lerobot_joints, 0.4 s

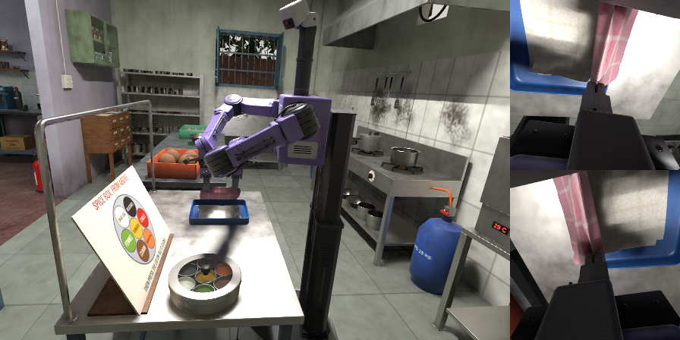R joints 94 17 60 97 -66 -82 -87, 439 -59 113, -2 -16 -99, -16 97 -15, 2. L joints 61 13 85 111 -95 -99 139, 310 -79 114, 7 -14 -99, 16 -98 15, 3. Torso joints 842. Base. Camera 187 1157 573, 2 -96 -28, -100 -4 6
{"right_j1.pos": 94.3, "right_j2.pos": 16.8, "right_j3.pos": 59.5, "right_j4.pos": 96.7, "right_j5.pos": -66.3, "right_j6.pos": -82.5, "right_j7.pos": -86.6, "right_grip.pos": 2, "left_j1.pos": 61.4, "left_j2.pos": 13.2, "left_j3.pos": 85.1, "left_j4.pos": 110.9, "left_j5.pos": -94.9, "left_j6.pos": -99.2, "left_j7.pos": 139.2, "left_grip.pos": 3, "t1.pos": 841.8, "forward.pos": 0.0, "left.pos": 0.0, "turn_left.pos": 0.0}

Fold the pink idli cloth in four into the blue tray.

{"right_j1.pos": 92.7, "right_j2.pos": 9.3, "right_j3.pos": 59.0, "right_j4.pos": 91.6, "right_j5.pos": -65.3, "right_j6.pos": -84.3, "right_j7.pos": -83.1, "right_grip.pos": 3, "left_j1.pos": 58.7, "left_j2.pos": 21.0, "left_j3.pos": 84.7, "left_j4.pos": 116.9, "left_j5.pos": -100.7, "left_j6.pos": -94.6, "left_j7.pos": 136.0, "left_grip.pos": 4, "t1.pos": 841.4, "forward.pos": 0.0, "left.pos": 0.0, "turn_left.pos": 0.0}
